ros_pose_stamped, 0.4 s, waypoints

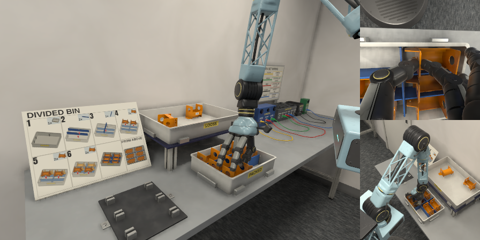R 425 -7 87, -12 21 -97, 33 93 16, 0, tips 0 -12 175, 30 95 177, 0 8 178, -30 98 175. Camera 232 717 454, 54 -79 -28, -82 -58 4
pose: {position: {x: 0.4253, y: -0.0069, z: 0.0871}, orientation: {x: -0.161, y: -0.980, z: -0.093, w: 0.076}}
gripper: {position: 0.0000}
thumb: {thumb_x: 0.0000, thumb_y: -0.0123, thumb_z: 0.1749}
index: {index_x: 0.0303, index_y: 0.0950, index_z: 0.1766}
middle: {middle_x: 0.0000, middle_y: 0.0080, middle_z: 0.1776}
ring: {ring_x: -0.0303, ring_y: 0.0977, ring_z: 0.1755}

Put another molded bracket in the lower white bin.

pose: {position: {x: 0.4252, y: -0.0068, z: 0.0830}, orientation: {x: -0.161, y: -0.980, z: -0.094, w: 0.074}}
thumb: {thumb_x: 0.0000, thumb_y: -0.0098, thumb_z: 0.1734}
index: {index_x: 0.0303, index_y: 0.0953, index_z: 0.1760}
middle: {middle_x: 0.0000, middle_y: 0.0020, middle_z: 0.1751}
ring: {ring_x: -0.0303, ring_y: 0.0979, ring_z: 0.1754}
